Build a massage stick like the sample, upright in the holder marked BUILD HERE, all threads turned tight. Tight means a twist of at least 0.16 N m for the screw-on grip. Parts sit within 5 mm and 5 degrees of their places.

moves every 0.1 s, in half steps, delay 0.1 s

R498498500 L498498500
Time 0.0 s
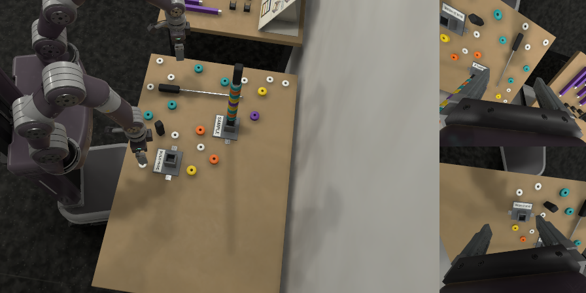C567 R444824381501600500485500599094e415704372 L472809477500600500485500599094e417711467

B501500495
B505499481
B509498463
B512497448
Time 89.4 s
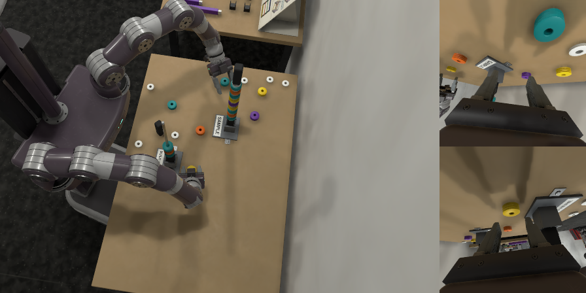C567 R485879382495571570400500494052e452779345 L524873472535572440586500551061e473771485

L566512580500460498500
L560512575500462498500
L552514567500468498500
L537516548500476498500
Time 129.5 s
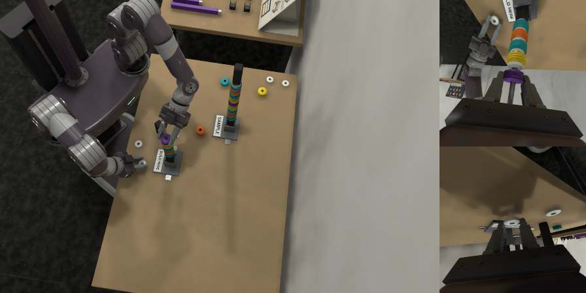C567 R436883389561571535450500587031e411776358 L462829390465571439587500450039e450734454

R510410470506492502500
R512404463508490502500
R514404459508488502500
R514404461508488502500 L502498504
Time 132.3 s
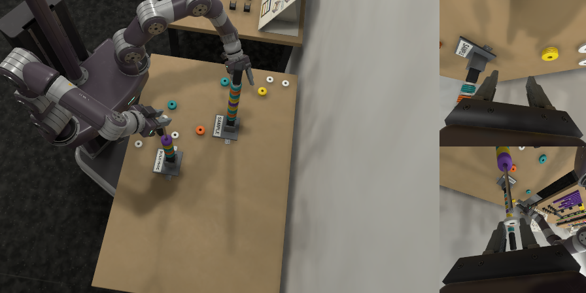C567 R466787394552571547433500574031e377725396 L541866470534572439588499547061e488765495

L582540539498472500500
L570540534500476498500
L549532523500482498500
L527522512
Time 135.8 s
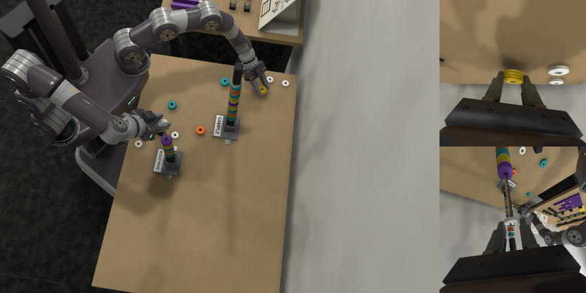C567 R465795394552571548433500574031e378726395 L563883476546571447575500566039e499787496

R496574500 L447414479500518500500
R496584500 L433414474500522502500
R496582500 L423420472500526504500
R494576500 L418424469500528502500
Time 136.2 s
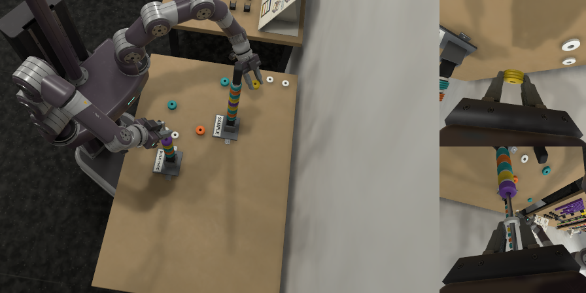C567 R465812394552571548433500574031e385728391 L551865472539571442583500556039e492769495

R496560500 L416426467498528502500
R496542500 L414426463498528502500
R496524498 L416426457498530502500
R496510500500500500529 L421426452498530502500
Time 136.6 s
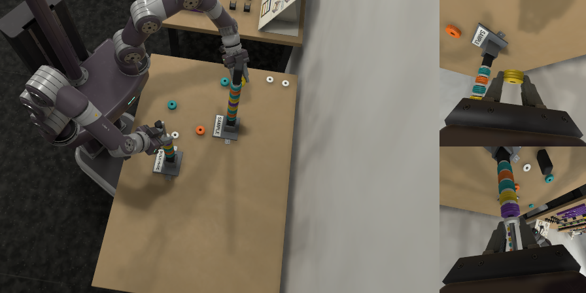C567 R465824394552571548433500574031e393731387 L534849464527571435592500538039e481753492

L425428450498528500500
L427428446498528500500
L429426442496526500500
R496498498 L431426438496526498500
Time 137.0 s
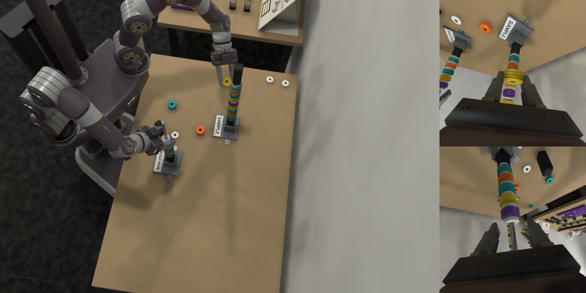C567 R465825394552571548433500574060e394732387 L520836455515571431598500522039e469741485

R487498489 L435426436496526498500
R473496476500502500500 L437428434496526498500
R460492456500506500500 L438428432496526498500
R453492437500510500500 L438428432496526498500
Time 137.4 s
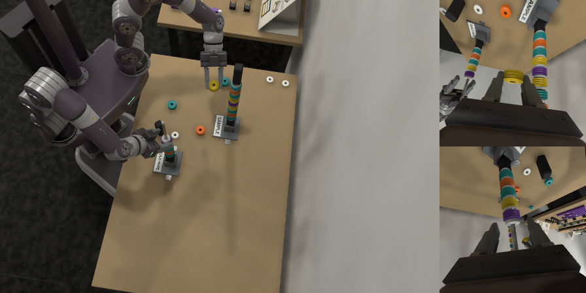C567 R461824390553571547434500575060e393731386 L504819439503569428600498501039e455732478

R454494425500514500500 L438430430496526500500
R462496418500518500500 L438434430498526500500
R473500416500518500500 L436436430500526500500
R482506423498516502500 L436438430500526500500
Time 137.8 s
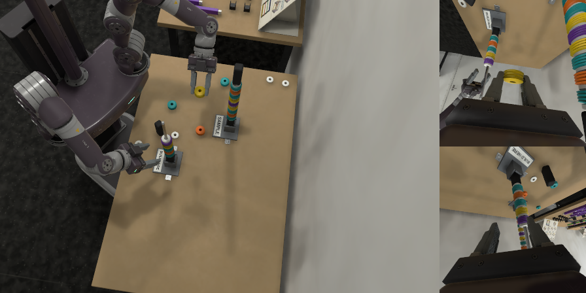C567 R452823373558570541442500582060e387731382 L491804424490569428598497483039e441727473

R491506443498514502500 L436440430500528502500
R498506464498512500500 L434442428500528502500
R499502484 L432448426502526502500
R498500496 L432454424502524504500
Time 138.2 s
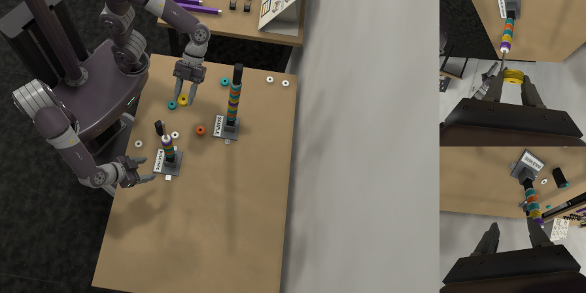C567 R451825362561571535450500587060e386732377 L477792409476570433593497464039e433726472

L436466426502520504500
L444478429500516502500
L459490444500510502500
L474498463
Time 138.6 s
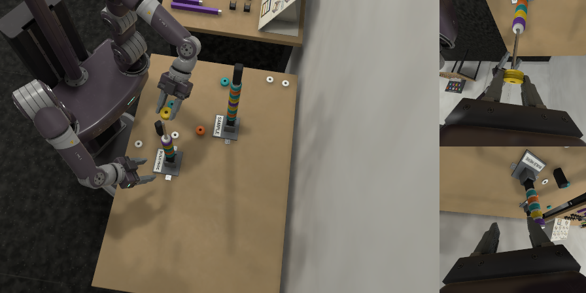C567 R451825362562571535450500587060e386732377 L464786393466571438587500452039e433725470

L487500481498502500500
hold
hold
hold
L498498502
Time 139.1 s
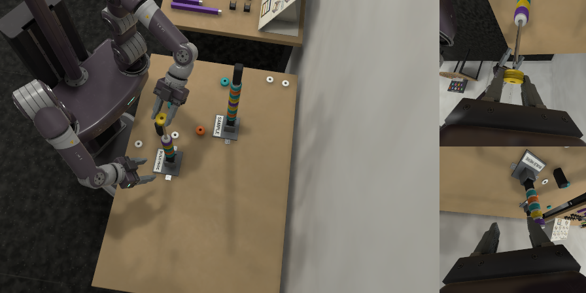C567 R451825362562571535450500587060e386732377 L462786389465571439587500450039e434726469

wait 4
R500498502 L500500502
R502498504 L500500504
hold
hold
hold
L498506502
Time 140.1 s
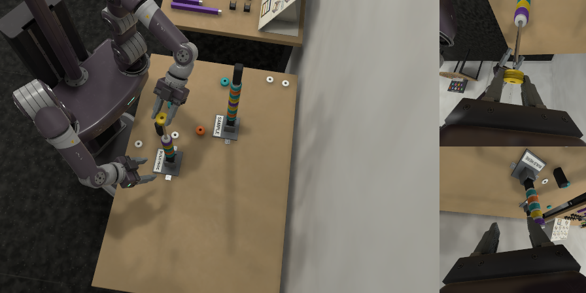C567 R451825362561571535450500587060e387732377 L462786390465571439587500450039e434726469

L498514504
L498514504
L500512502
L500510502
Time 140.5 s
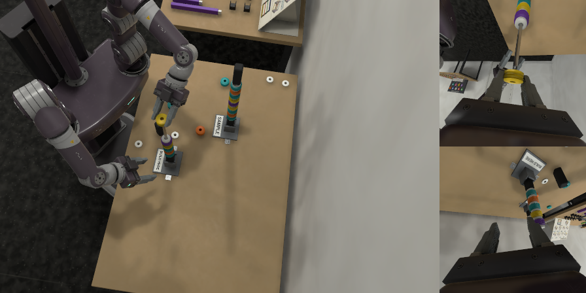C567 R451825362562571535450500587060e387732377 L462789390465571439587500450039e434726468

L498510502
hold
hold
hold
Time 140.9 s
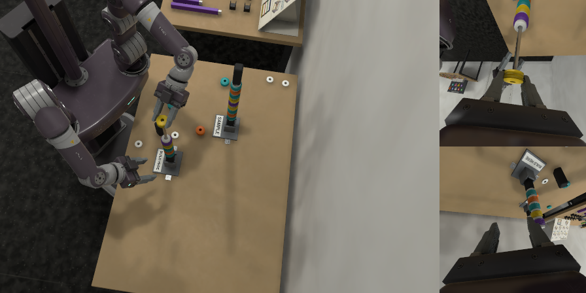C567 R451825362562571535450500587060e387732377 L462791390465571439587500450039e434726468

L500512502
L500530502
L498556502
L498578502
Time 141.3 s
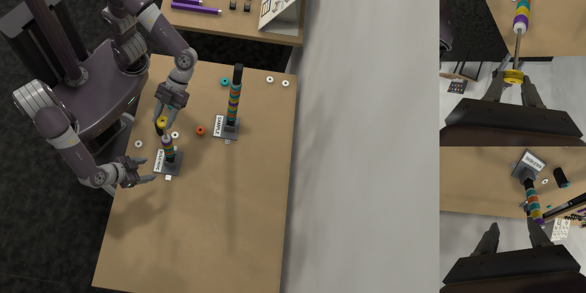C567 R451825362562571535450500587060e387732377 L462794390465571439587500450039e435726467

L498592502
L500594502
L500578502
L498554504
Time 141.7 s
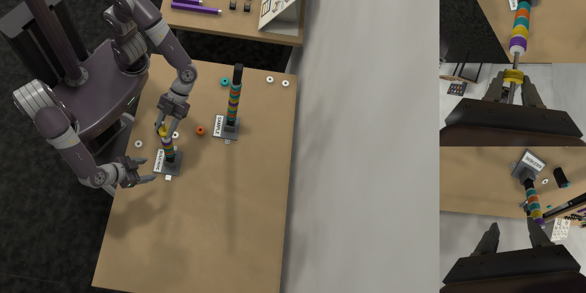C567 R451825362562571535450500587060e387732377 L462811390465570439587500450039e443729461

L498530504
L498512502500500500521
hold
hold
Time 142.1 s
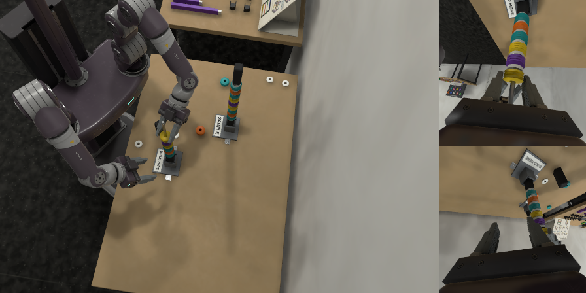C567 R451825362562571535450500587060e387732377 L462822390465571439587500450056e447732457

hold
L500498504
L505498516
L514502529
L523514547
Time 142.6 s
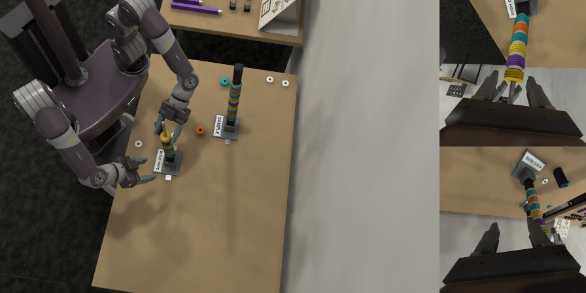C567 R451825362562571535450500587060e387732377 L463822391465571439587500450060e447732458

L529532562500504498500
L527558560500506498500
L521580553502510498500
L517590549502514498500
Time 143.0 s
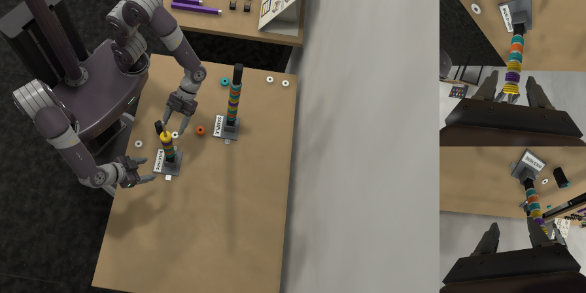C567 R451825362562571535450501587060e387732377 L469829402464571439586499448060e453734459

L513592547500518498500
L509594549500522498500
L507594548500524496484
L497596546500526498500
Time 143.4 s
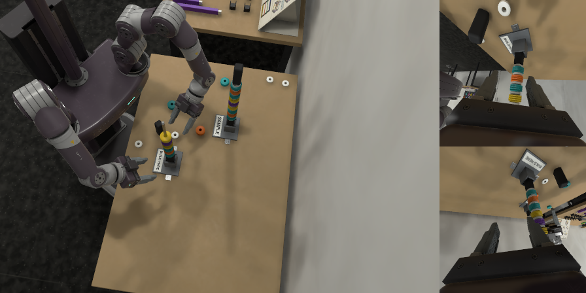C567 R451825362562571535450500587060e387732377 L472849413456571445578499437060e471746457

L486594543502524500500
L474586535502520500500
L471574526502518500500
L477554517502512500500
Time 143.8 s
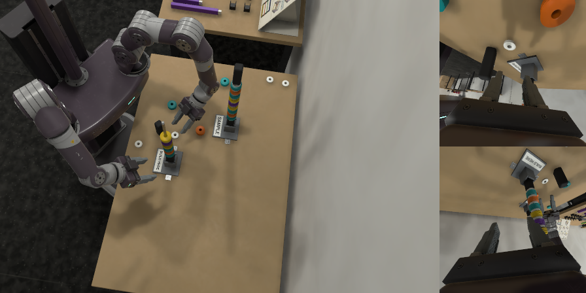C567 R451825362562571535450501587060e386732377 L470870421447571453565499424044e484763455

L488536507
L496516504
L498504502500500500500
hold
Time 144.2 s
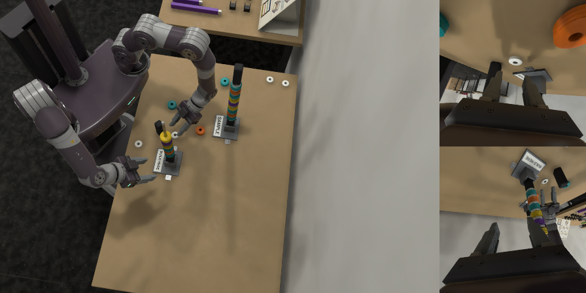C567 R451825362562571535450500587060e386732377 L467879424444571457561500421044e488770454

hold
hold
hold
L496504498
L494512496
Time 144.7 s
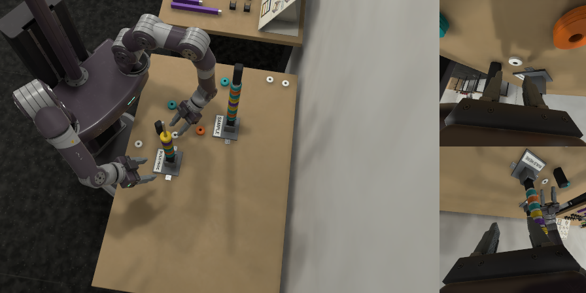C567 R451825362562571535450500587060e386732377 L467879424444571457561500421044e488770454

L490522493
L488532491
L490532491
L492526496
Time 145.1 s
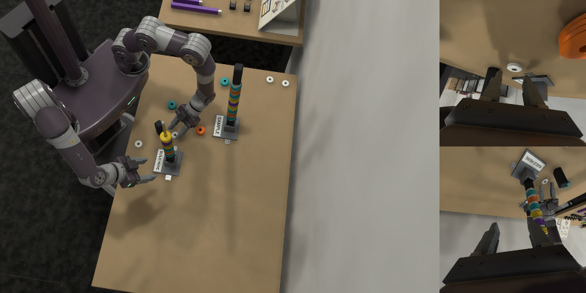C567 R451825362562571535450500587060e386732377 L465884422444570457561500421044e489775451

L496516500
L498508502
L500504500
hold
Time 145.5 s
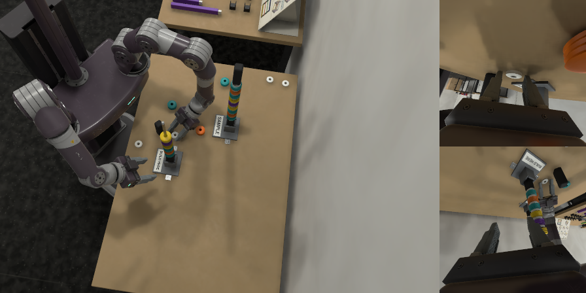C567 R451825362562571535450500587060e386732377 L465888421444570457561500421044e490779450

hold
L498498502500500500476
hold
hold
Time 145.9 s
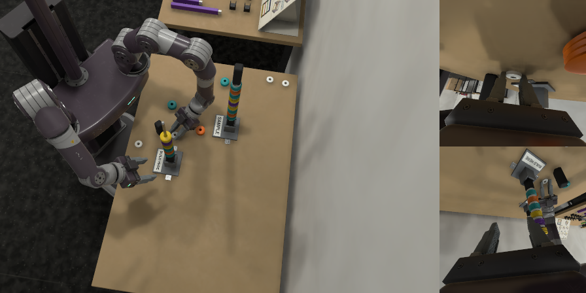C567 R451825362562571535450500587060e387732377 L465888421444570457561500421029e490779450

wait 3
L500482500
L502462498500498498500
L506436494500496498500
L513416491498496498500
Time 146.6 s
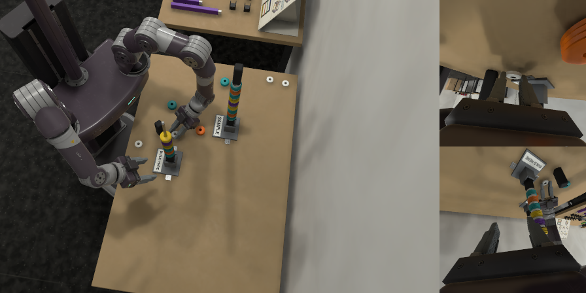C567 R451825362561571535450500587060e386732377 L465884421445571456562500421029e488775451

L519402489498494498500
L523394485498490496500
L525392483498490496500
L523392481498490498500
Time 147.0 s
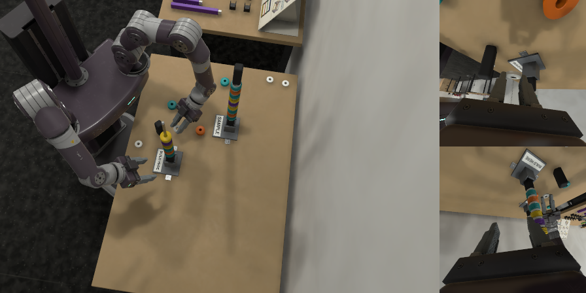C567 R451825362561571535450500587060e387732377 L468867419449572453565498424029e479757454

L519392479498488498500
L515390477496486500500
L507388476498484502500
L497390474498484504500
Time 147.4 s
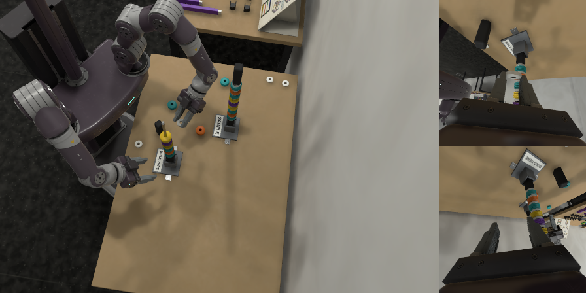C567 R451825362561571535450500587060e387732377 L474841414457573447573494432029e465740459

L488390471498482506500
L482392469500480508500
L480392469500482508500
L480392471500486508500
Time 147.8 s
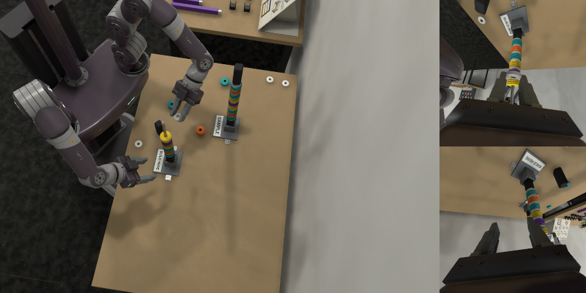C567 R451825362561571535450500587060e387732377 L472817408462572441582497443029e448730465

L482392469500490506500
L482396467500494504500
L478414455
L473438444500500500500
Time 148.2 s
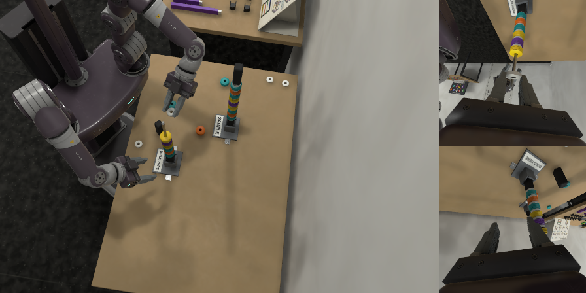C567 R451825362562571535450500587060e387732377 L468795401465571439587500451029e435726470

L473468448
L478490461
L487498479
hold
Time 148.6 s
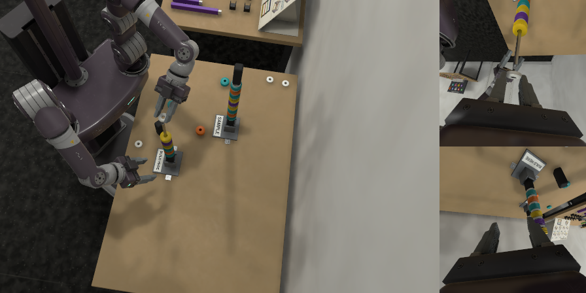C567 R451825362562571535450500587060e387732377 L463787391465571439587500451029e433726469

hold
hold
hold
L500508502
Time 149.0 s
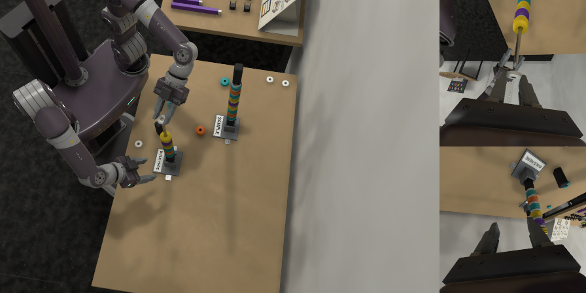C567 R451825362562571535450500587060e387732377 L462787390465571439587500451029e433726469

L500514502
L498514502
L498512502
L498510502
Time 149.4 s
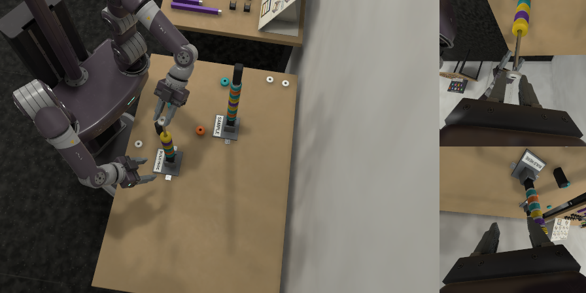C567 R451825362562571535450500587060e387732377 L462789390465571439587500450029e434726468

L500510500
hold
L498500502
hold
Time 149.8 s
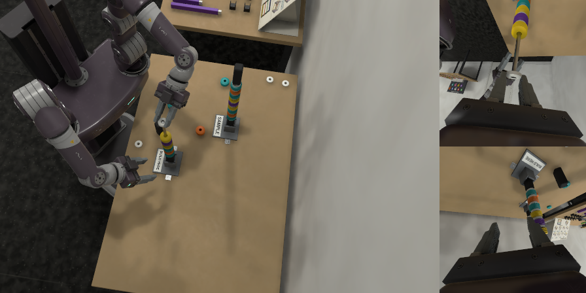C567 R451825362562571535450500587060e387732377 L462791390465571439587500450029e435726468

hold
L500510502
L500526502
L498546502
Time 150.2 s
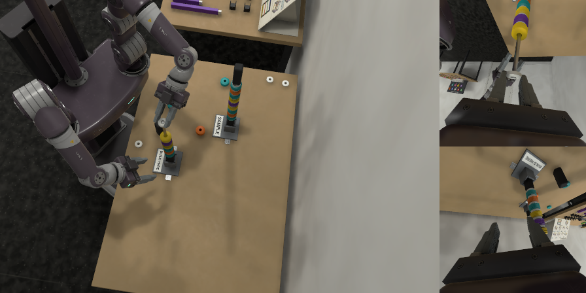C567 R451825362562571535450500587060e387732377 L462793390465571439587500450029e435726468

L498562502
L498576502
L500578502
L500564502
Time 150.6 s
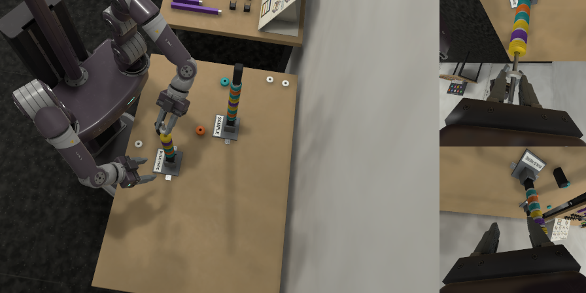C567 R451825362562571535450500587060e387732377 L462806390465571439587500450029e439728464

L498546502
L498526504
L498512504500500500531
hold
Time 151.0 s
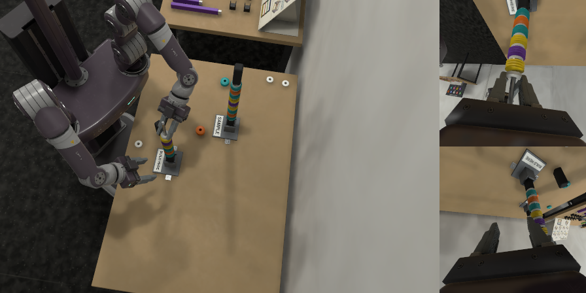C567 R451825362562571535450500587060e387732377 L462817390465571439587500450031e444730460

hold
hold
L500498504
L505498514
L514498531
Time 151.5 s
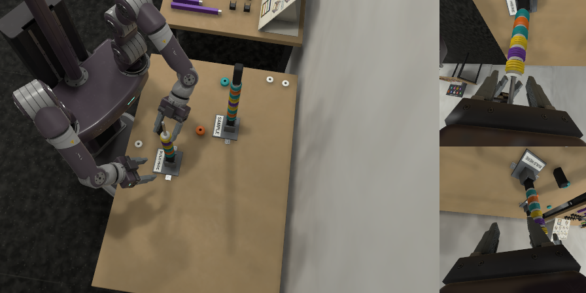C567 R451825362562571535450500587060e387732377 L463817391465571439587500450060e444730459

L523506553
L526520572500504500500
L522542579500506500500
L514560581500508500500
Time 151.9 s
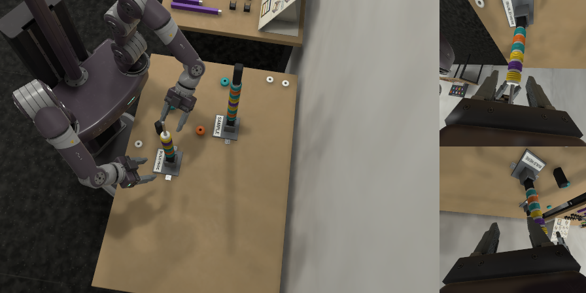C567 R451825362562571535450500587060e387732377 L468820403464571439586500449060e446731463

L506570580500510500500
L500574578502510498500
L494576578502510498500
L490574578502512500500
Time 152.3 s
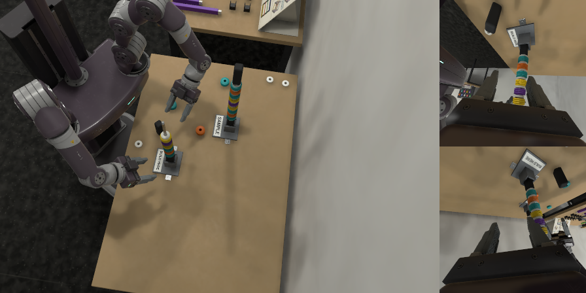C567 R451825362562571535450500587060e387732377 L469836420460570441582500443060e457735465

L490574578502512500500
L490576578502512498500
L486576577502512498500
L484574577502510500500
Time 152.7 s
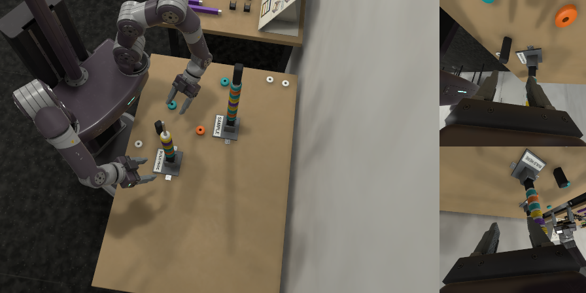C567 R451825362562571535450500587060e387732377 L468850435456570444578500437060e471745470

L482574577502508500500
L480574575502508498500
L480570567502508498500
L483566555502506498500
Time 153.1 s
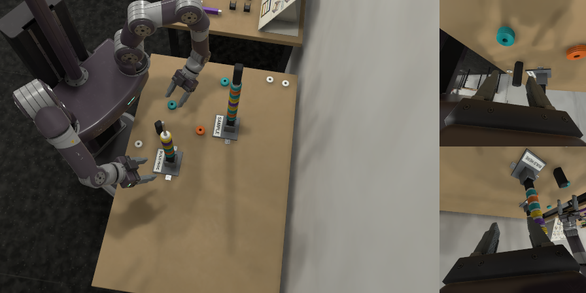C567 R451825362562571535450500587060e387732377 L464868453452570447573500432060e482758481

L488552537
L493536520
L496518508
hold
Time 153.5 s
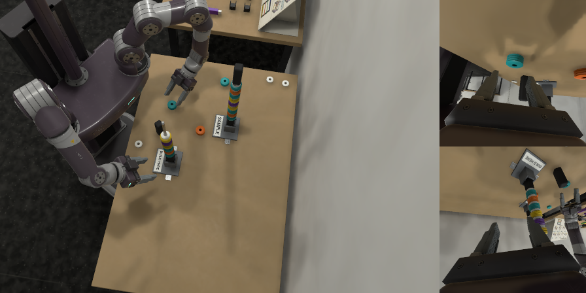C567 R451825362561571535450501587060e387732377 L462878460451570449572500431060e487769489

hold
hold
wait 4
L496504496
L494512494
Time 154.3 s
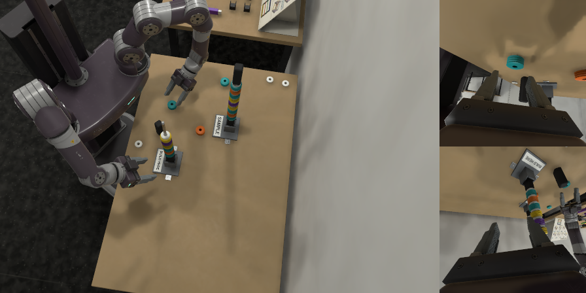C567 R451825362561571535450500587060e387732377 L462879460451571449572500431060e487769489

L492524492
L491532489
L490532491
L492526496
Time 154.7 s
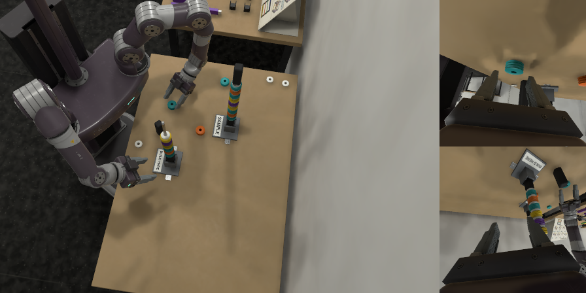C567 R451825362562571535450501587060e387732377 L461883458451571449572500430060e490774488

L498518498
L498510500
hold
hold
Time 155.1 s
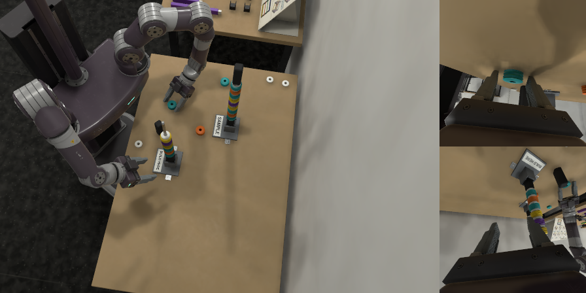C567 R451825362561571535450501587060e387732377 L460888457451571449572500430060e491779488

L498498500500500500468
hold
hold
hold
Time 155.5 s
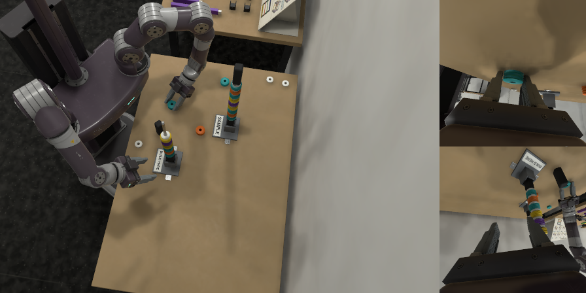C567 R451825362561571535450500587060e387732377 L460888457451571449572500431036e491779488

hold
hold
L500482500
L500464498
L502442492500498500500
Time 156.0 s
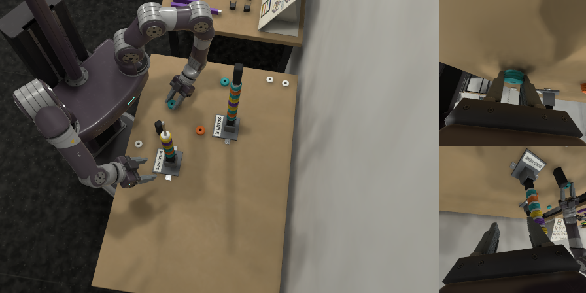C567 R451825362561571535450500587060e387732377 L460886457451571449572500431036e491777488

L509424484502494502500
L516410473504490504500
L518406463504488504500
L518404457502486504500
